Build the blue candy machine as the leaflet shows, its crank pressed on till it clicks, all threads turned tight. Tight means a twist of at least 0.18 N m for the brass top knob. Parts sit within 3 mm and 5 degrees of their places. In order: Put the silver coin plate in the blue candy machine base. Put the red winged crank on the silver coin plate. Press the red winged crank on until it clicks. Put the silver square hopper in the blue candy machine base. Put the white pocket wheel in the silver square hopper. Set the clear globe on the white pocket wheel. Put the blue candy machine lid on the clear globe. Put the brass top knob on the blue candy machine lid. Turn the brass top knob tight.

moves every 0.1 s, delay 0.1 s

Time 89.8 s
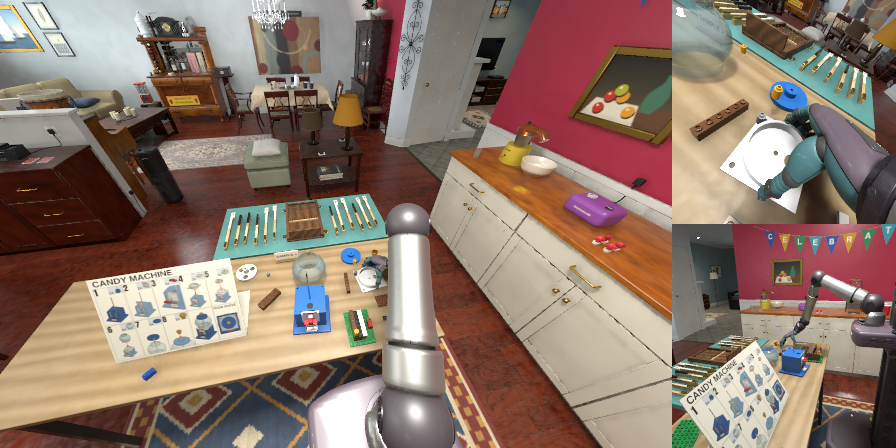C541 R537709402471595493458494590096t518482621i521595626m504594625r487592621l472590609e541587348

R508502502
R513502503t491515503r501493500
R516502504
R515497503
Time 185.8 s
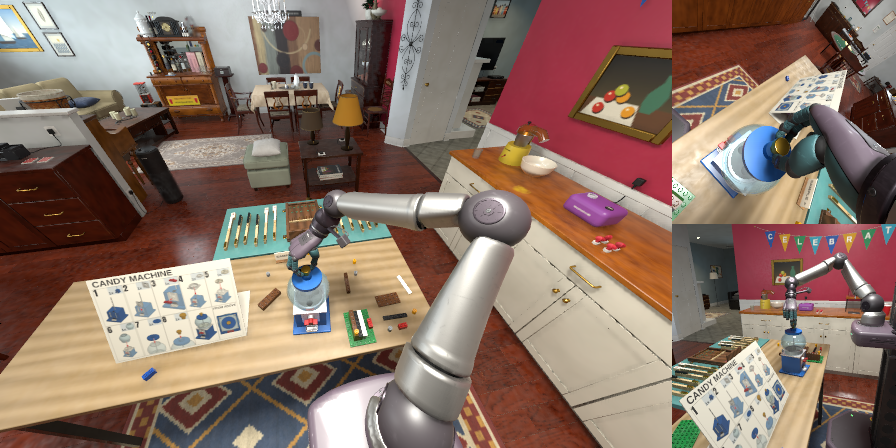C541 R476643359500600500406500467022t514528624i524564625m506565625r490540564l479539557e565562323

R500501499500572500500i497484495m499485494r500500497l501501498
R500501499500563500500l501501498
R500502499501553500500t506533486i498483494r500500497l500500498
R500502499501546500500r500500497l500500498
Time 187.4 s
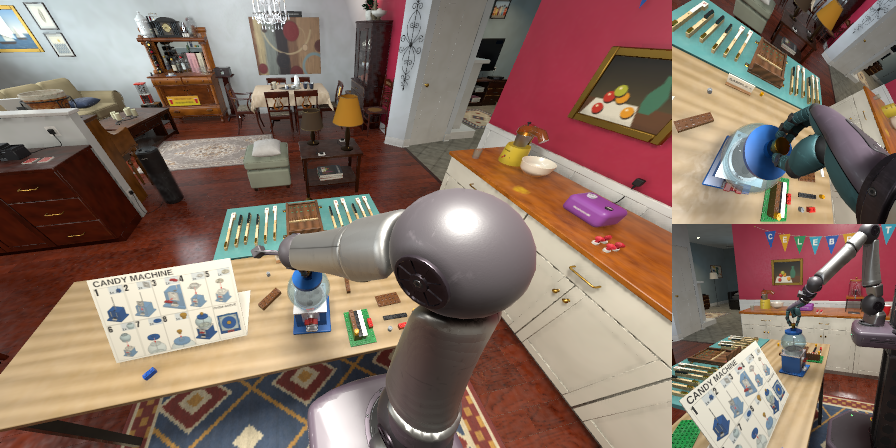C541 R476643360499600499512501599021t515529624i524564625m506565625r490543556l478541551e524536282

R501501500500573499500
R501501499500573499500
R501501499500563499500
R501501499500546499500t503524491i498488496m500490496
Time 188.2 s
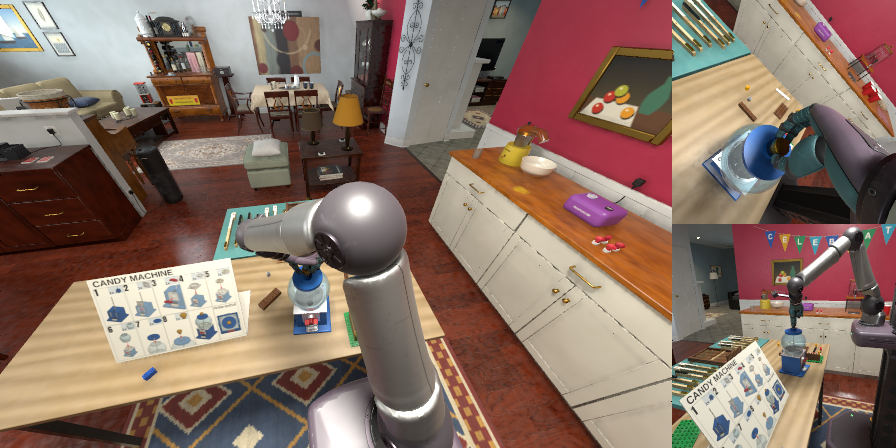C541 R477643360500600500589500546024t516527624i524566625m506566625r490543556l478541551e507543296

R501500499500428500500
R501500498500427500500i500501500m500501500
R501500498501435500500t500498500r500498502l500499501
R501500498501446500500t500499500r500499504l500499503
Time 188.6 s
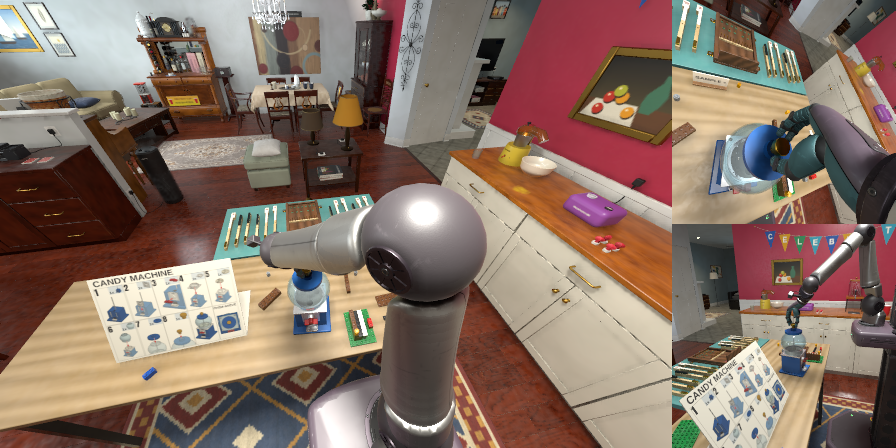C541 R476643360500600499529501596031t515523624i524570625m506570625r490543556l478541551e519537286

R501500499501454501500t499500500m501500500r500498507l501497504
R501500499500460501500t500501500i499500500r500499506l501499505
R502500500501466501500r500500504
R501500500501470501500m500501501r500500502l500500503e518500502
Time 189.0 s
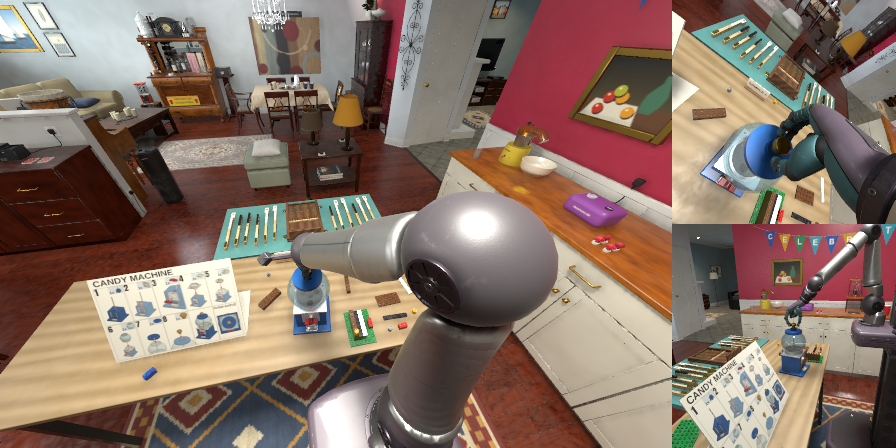C541 R476643359500600499476501597031t515523624i524569625m506569625r490541563l479539556e526535280

R501501500501473500500r500500502
R501501500500473500500l500500502
R501501500500473500500
R501501500500471501500r500499501e532505520
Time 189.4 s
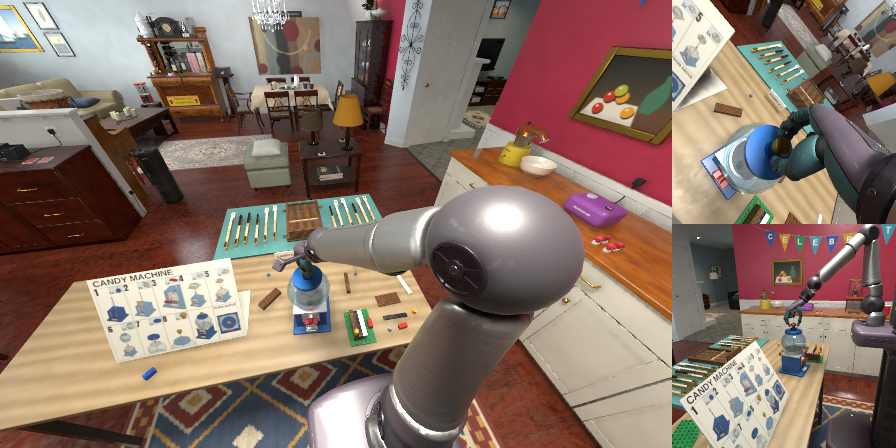C541 R476643359501600499446501584031t515524624i523569625m506570626r490541565l478539559e532535283

R501500500500468501500
R500500500501464501500
R500499500501461501500
R501499501501453501500
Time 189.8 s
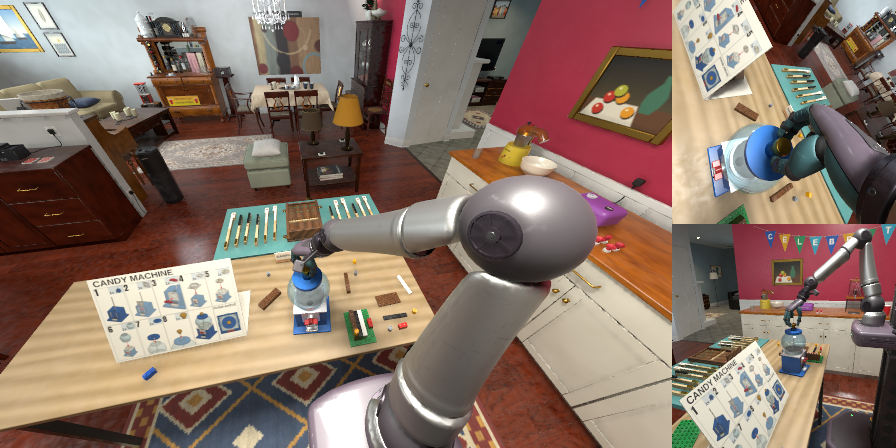C541 R476643359501600499419501559031t515524624i523569625m506570626r490540566l478539559e544538292

R501499500500441501500e555543558
R502500500500431501500
R502501500500425501500t500501500m500498500
R502502500500431501500t500510500i500496500m500494500
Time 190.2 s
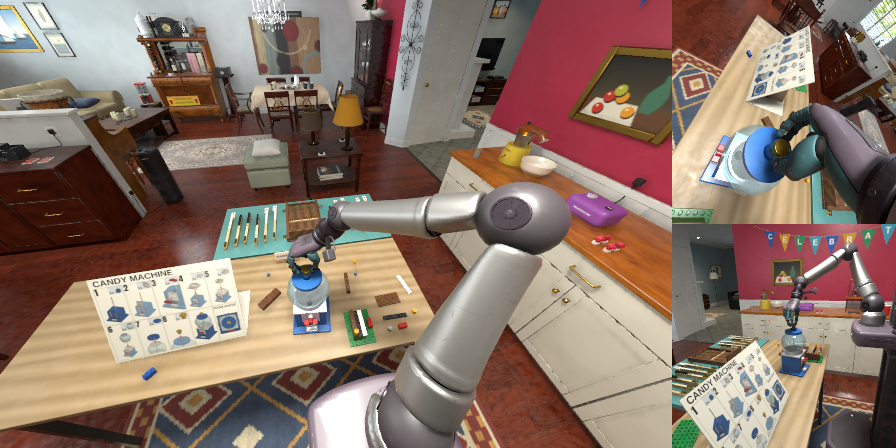C541 R476643359500600500400500494031t515524624i523569625m506570626r490540566l478539559e562551310

R501502500500443500500
R501502499500462499500t500499500i500495500m500494500
R500502498500479499500t499501499i500499500m500498499
Rt500515495i499494498m500492496r500500499l501500499
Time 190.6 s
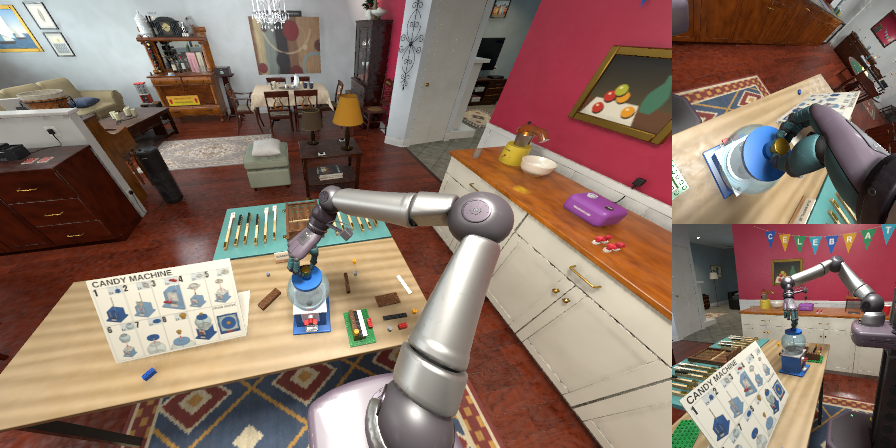C541 R476643360499600500422500437025t516526625i524566626m506566626r490540566l478539559e564566328

Rt502529490i499489496m499488494r500500497l501500497
hold
Rr500500497
R500501498500503500500t502531488i498487496m500486494r500500497l500500498
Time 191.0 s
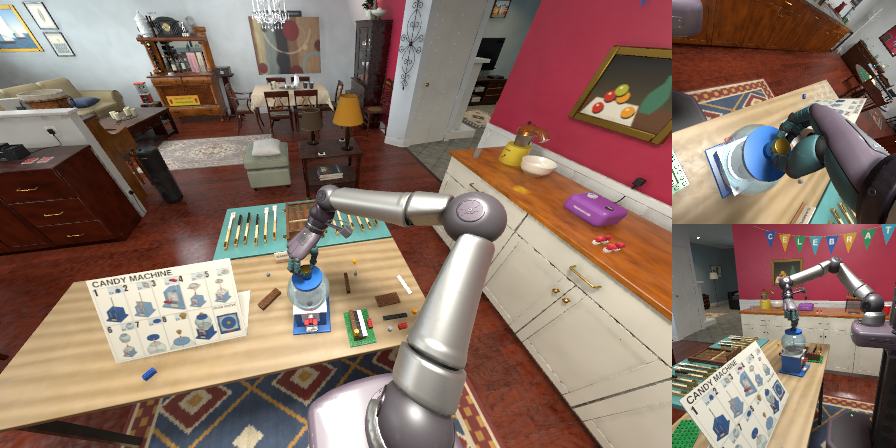C541 R476643360500600500425500434021t516528624i524565625m505565625r490540563l479539556e562568329

R500501498500514500500t503534486i498486495m500485493l500500498
R500501498500528500500r500500497l500501498
R500501498500547500500r500500497l501501498
R499501498500563500500m500485494l500501498
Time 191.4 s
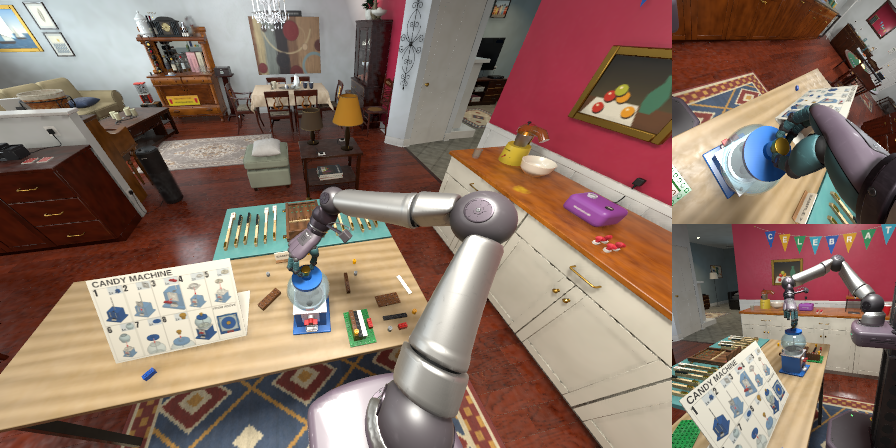C541 R476643359500600500414500450021t515529624i524564625m506565625r490540560l479540554e564565326

R499501498500573500500
R500501499500574500500r500501498l500501498
R500502499500565500500
R500502499501554500500
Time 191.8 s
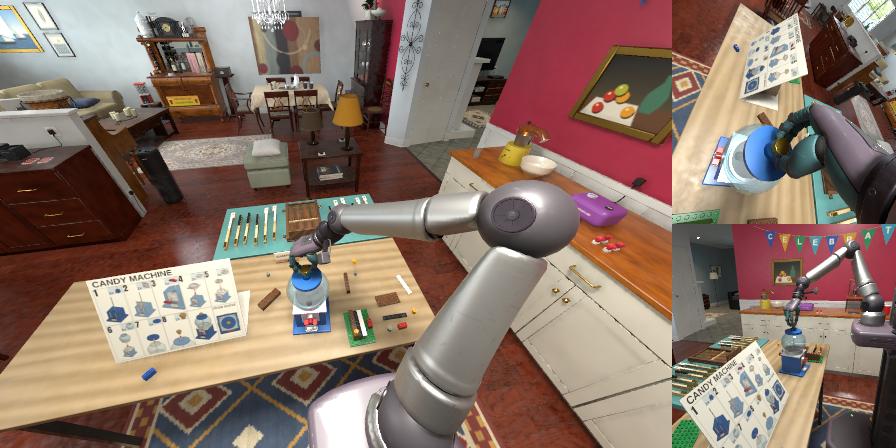C541 R476643360501600499407501535021t514529624i524564624m506565625r491541557l479541551e555544301

R500502499501546500500m499484493r499502499
R501502499501541500500e447480457
R501502499501535500500
R501502499501530501500
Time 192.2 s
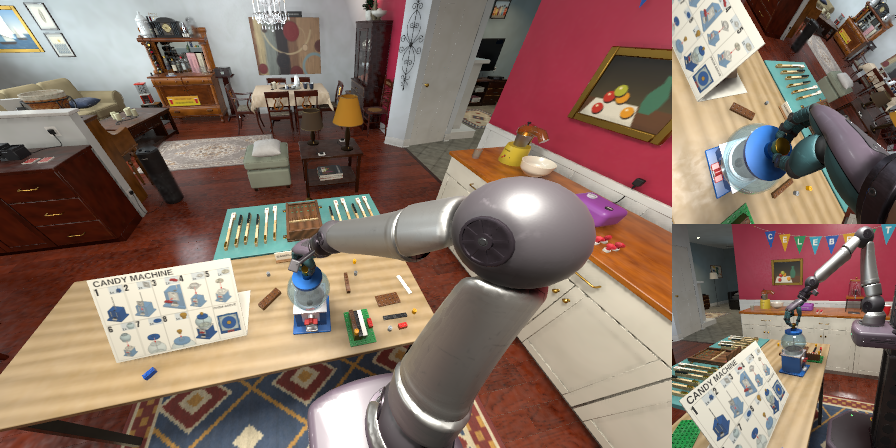C541 R476643360501600499431501573021t514529624i524564624m506565625r490542556l479541551e541537289

R501502499500528501500t506533486i497486496r500501500e474496478
R501502499500527500500
R501502500500527500500
R501502499500530499500
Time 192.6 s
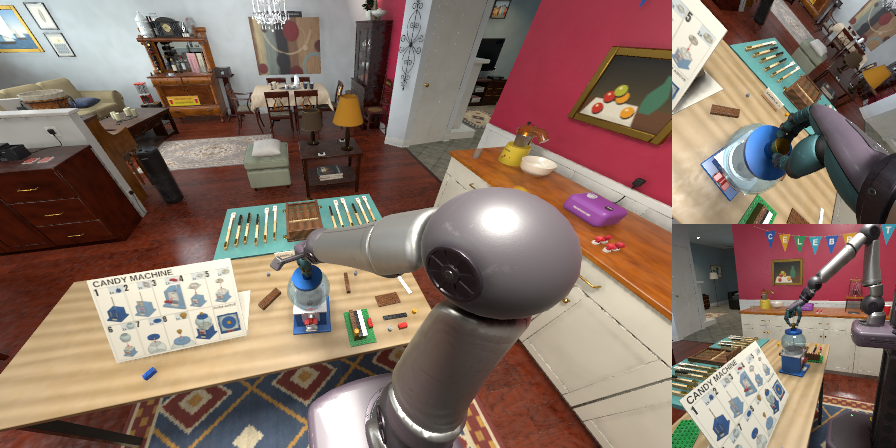C541 R476643360500600499458501591021t515529624i524565625m505565625r490543556l479541551e531535282

R501502500500535499500
R501502500501539499500
R501502500501542499500
R501502500501552499500
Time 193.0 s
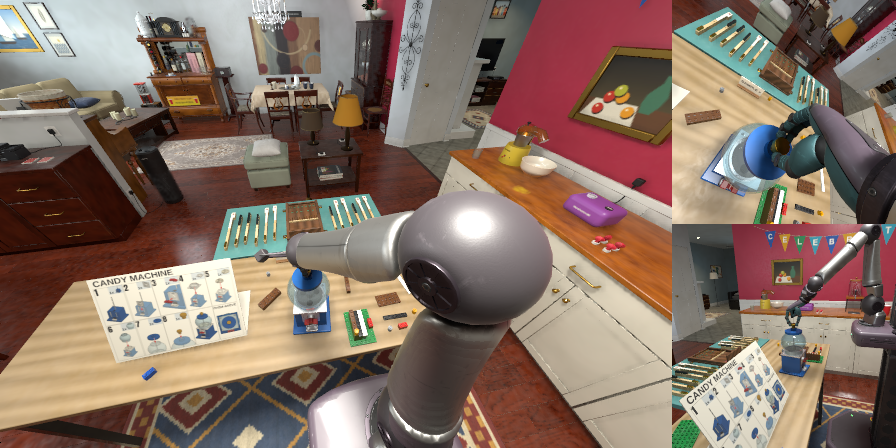C541 R476643360500600499496501600021t516529624i524565625m505565625r490543556l479541551e526535281

R501502500500563500500
R501502500500572499500
R501502500500575499500
R501502499500566499500
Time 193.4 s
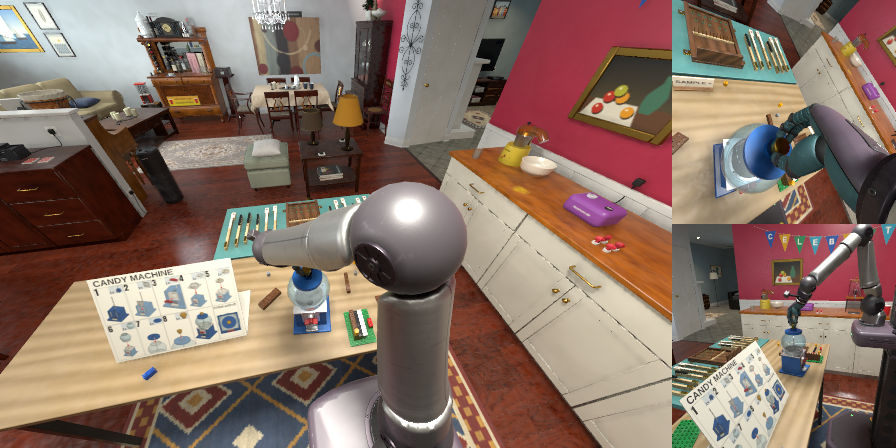C541 R476643360499600500563501577021t516529624i524565625m505565625r490543556l479541551e516538289

R501502499500551499500t504527490i498488496m500487495
R502502499500522499500t501511497i499495498m500495498
R502502499500493499500t500499500i500501500m500501500
R502502499500463500500t500497500i500503500m500503500
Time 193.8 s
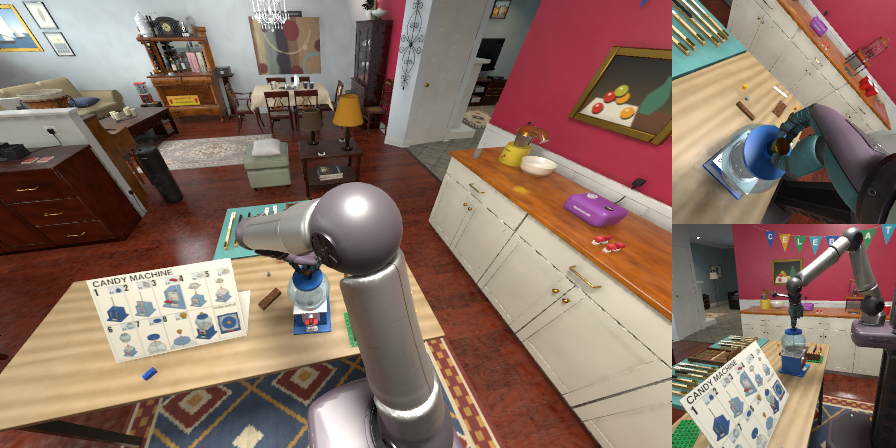C541 R477643360500600500593500537022t516528624i523565625m505565625r490543556l479541551e506543297

R501502499500442500500t500496500i500504500m500505500
R501501499500429500500
R501500498500425500500i500501500m500501500
R501499497500433500500t500499500r500499501l500499501
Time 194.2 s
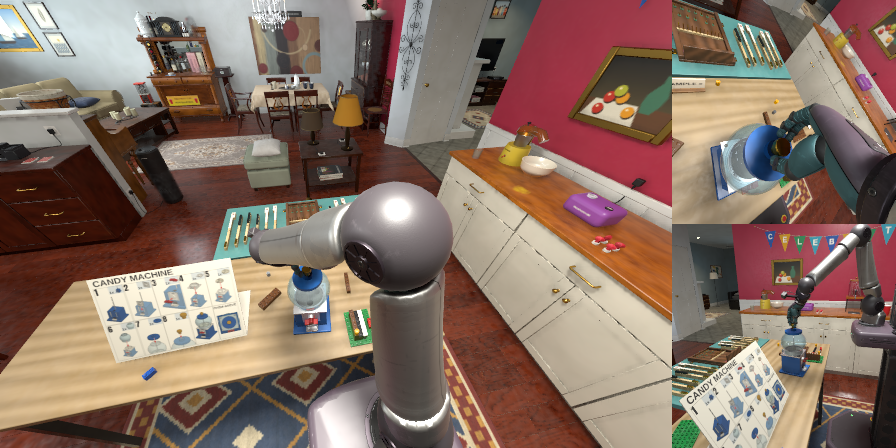C541 R477643360500600499552501585031t516524624i523569625m505570625r490543556l479541551e514539290

R501499498501444500500t499499500r500499502l500499503
R500500498501453500500t499500500i500501500m501500500r500498506l500499503
R501501499501458501500m501501500r500499504l501499506
R501500500501464501500
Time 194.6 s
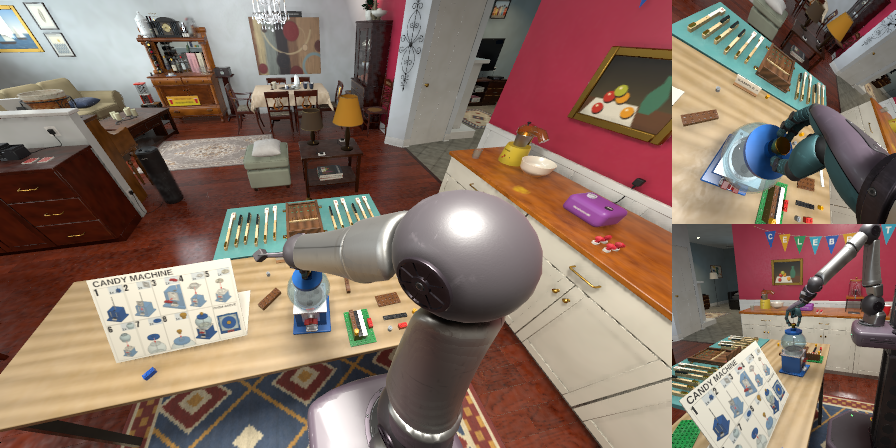C541 R476643360500600499489501599031t515523624i523569625m506569625r490541560l478540554e524536281

R502500500501469501500r500500502l500499504
R501500500501473500500
R501501500501474500500r500500502
R501501500500474500500r500500502l501500501
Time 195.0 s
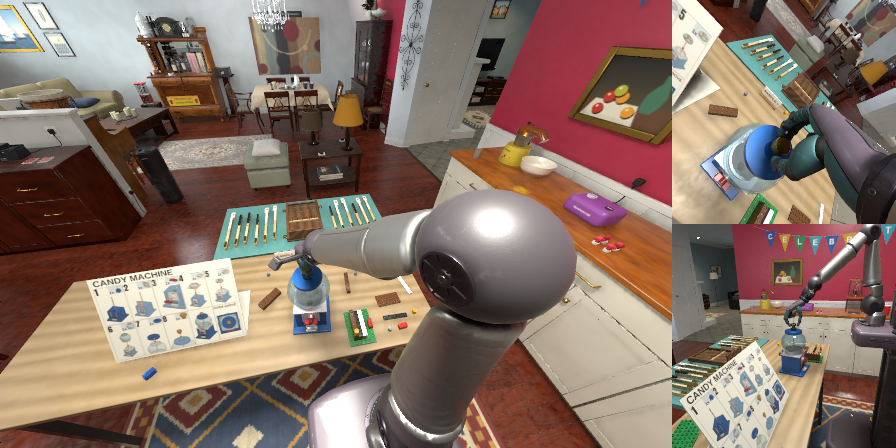C541 R477643360500600499454501589031t515524624i523570625m506570625r490541563l478539559e529535281

R501501500500473500500r500500502
R501501500500470501500r500500502e533506522
R500500500500466501500
R500500500500463501500
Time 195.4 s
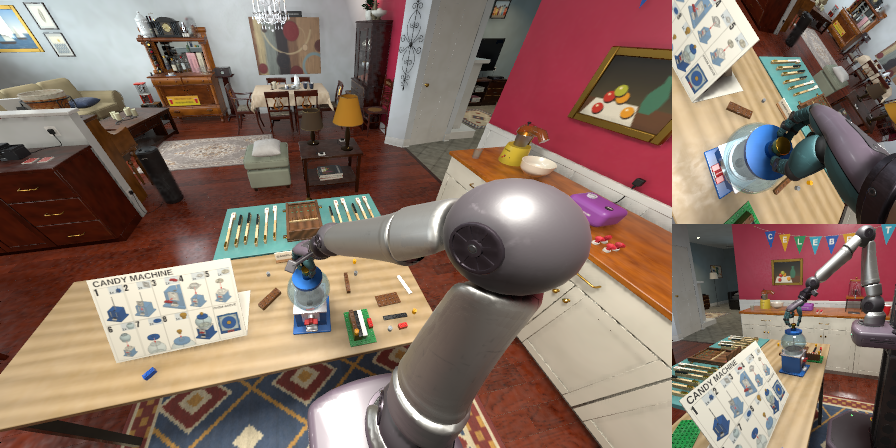C541 R477644360501600499428501570031t515524624i523570625m506570625r490541565l479539559e538537287

R500499500501459501500
R501500500501449501500
R501500500500437501500
R502500500500428501500e535550568
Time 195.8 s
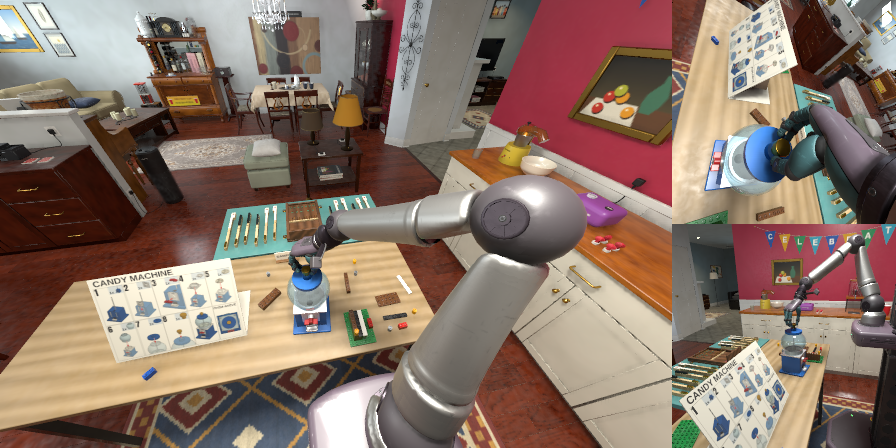C541 R476643360501600500403501525031t515524624i523570625m506570625r490541566l479539559e552543300

R502501500500427501500t500507500i500494500m500493500
R502502500500437500500t500503500i500499500m500499500
R501502499500454500500t501514497i499495499m500495498r500500498l500500498
R501502499500484499500t502524492i499491498m499491496r500500497
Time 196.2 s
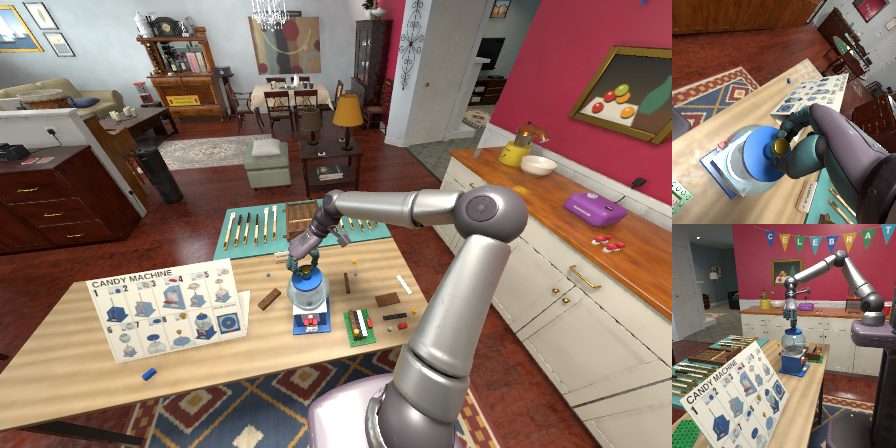C541 R476643360499600500414500449026t516526625i523567625m506567625r490541566l479539559e561559321

R500501498500514499500t503531487i498487496m499487494l501500497
R500501497500543499500t502529488i499487496r500500497
R499501497500562500500t502530488i498485495m500486495r500500497l501500497
R499501498500573500500
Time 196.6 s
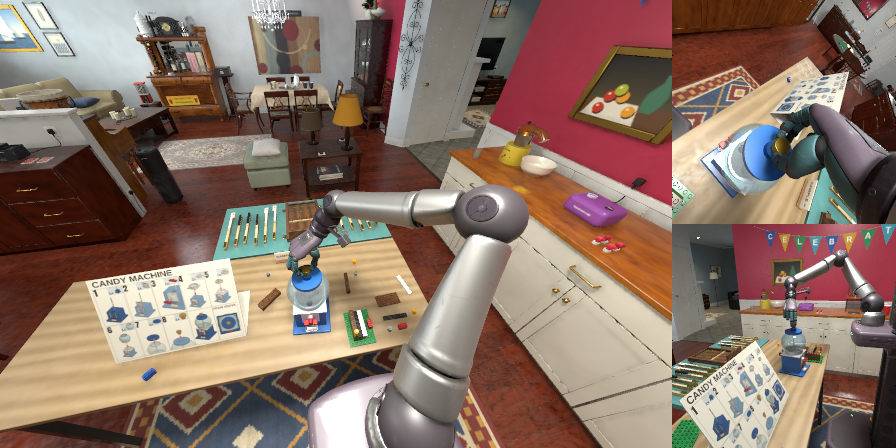C541 R476643359500600500407500465021t516530624i523566625m505565624r490541562l480539556e561559321

R499501498500574500500r500500497l500500498
R500501499500564500500t503531487l500500498
R500502499500553500500
R500502499501545500500t504531487r500501498l500501498
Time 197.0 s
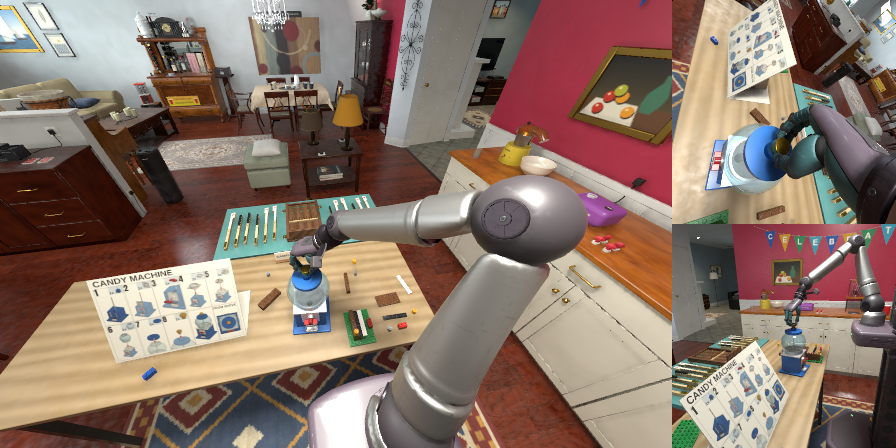C541 R476643360501600499409501541021t514529624i523565624m506565624r490540559l479539554e552543300

R500502499501540500500
R500501499501535500500e460489465
R501501500501531500500t505531487r499501499l500501499
R501501500500528500500
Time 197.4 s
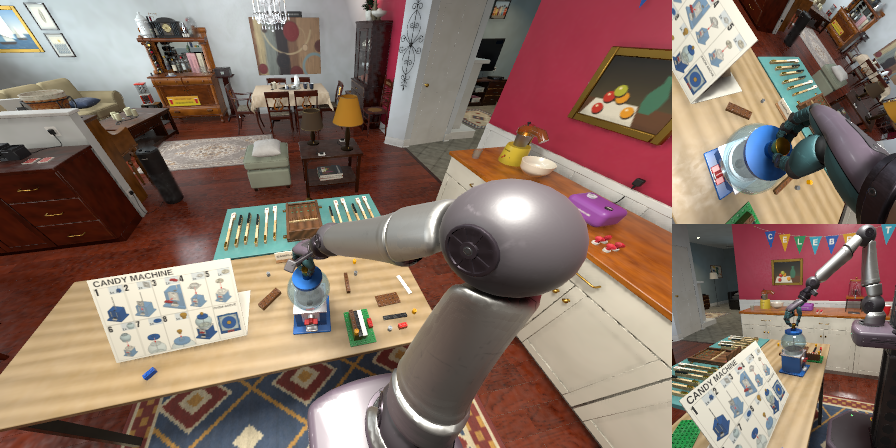C541 R476643360501600499436501577021t514529624i523565624m506565624r491541557l479540552e537536287

R500501499500527500500
R500501499500526500500r500501499l500501499
R501501499501528500500
R501501499501532500500e489500496
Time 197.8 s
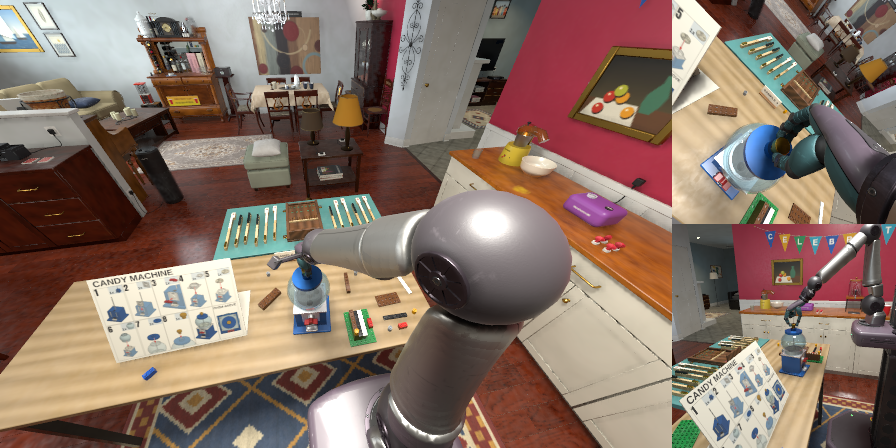C541 R476643360500600499462501593021t515529624i523565625m506565624r490542556l478541551e528535281

R501501500501537500500
R501501500501541500500
R501501500501548500500
R501501500501560500500
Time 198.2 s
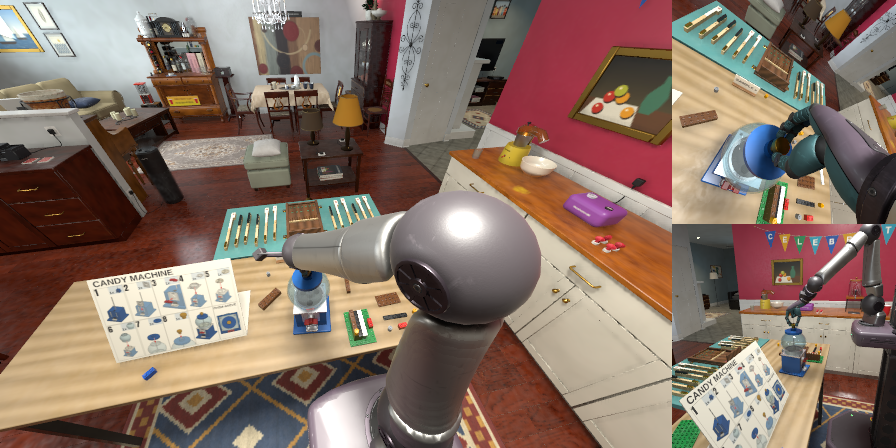C541 R476643360500600499511501599021t516530624i523566625m506565624r490543556l478542551e522536282

R501501500501569500500
R501501500501575499500
R501501499501570499500
R501501499500559499500
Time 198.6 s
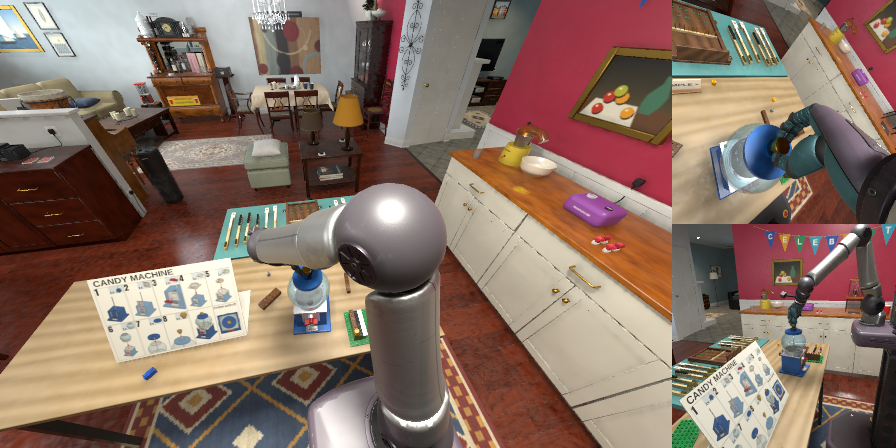C541 R476643360499600500573501569021t516529624i523565625m506565624r490543556l478542551e513539290

Rt502516495i499493498m500493497
R502501499500505500500t500499500i500499500m500499500
R502501499500474500500t500498500i500502500m500502500
R502501499500449501500t501497500i500503500m500503500
